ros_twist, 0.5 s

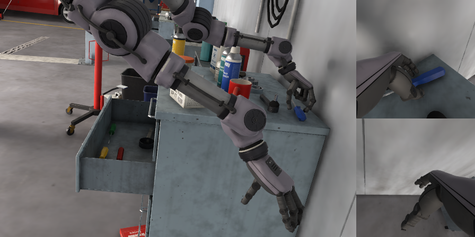R 616 93 283, 0 0 -100, 100 0 0, 96, tips 15 -12 123, 26 105 124, 5 106 125, -16 106 122, -40 102 103. L 533 650 376, 11 -25 -96, -91 -42 1, 44, tips 15 -17 124, 23 -76 125, 5 -76 125, -11 -40 66, -27 -38 59. Base. Camera 728 -591 739, -45 81 -37, 85 52 11

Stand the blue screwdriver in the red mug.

right_twist: {linear: {x: 0.000, y: 0.000, z: 0.000}, angular: {x: 0.00, y: 0.00, z: 0.00}}
right_gripper: {position: 0.096}
right_thumb: {thumb_x: 0.000, thumb_y: 0.000, thumb_z: 0.000}
right_index: {index_x: 0.000, index_y: 0.000, index_z: 0.000}
right_middle: {middle_x: 0.000, middle_y: 0.000, middle_z: 0.000}
right_ring: {ring_x: 0.000, ring_y: 0.000, ring_z: 0.000}
right_little: {little_x: 0.000, little_y: 0.000, little_z: 0.000}
left_twist: {linear: {x: -0.005, y: 0.015, z: -0.013}, angular: {x: -0.14, y: -0.08, z: -0.01}}
left_gripper: {position: 0.044}
left_thumb: {thumb_x: 0.000, thumb_y: 0.000, thumb_z: 0.000}
left_index: {index_x: 0.000, index_y: 0.000, index_z: 0.000}
left_middle: {middle_x: 0.000, middle_y: 0.000, middle_z: 0.000}
left_ring: {ring_x: 0.000, ring_y: 0.000, ring_z: 0.000}
left_little: {little_x: 0.000, little_y: 0.000, little_z: 0.000}
cmd_vel: {linear: {x: 0.000, y: 0.000}, angular: {z: 0.000}}
